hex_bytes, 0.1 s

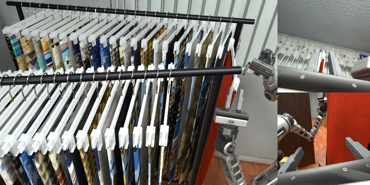R 600 737 1049, -55 16 -82, -83 -24 51, 110. L 350 554 706, 11 -89 44, 98 2 -21, 24. Camera 2000, 0 62 78, 100 0 0

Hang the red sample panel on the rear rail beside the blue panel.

80080080080080080000075A7CA8587ED80C7D1E03
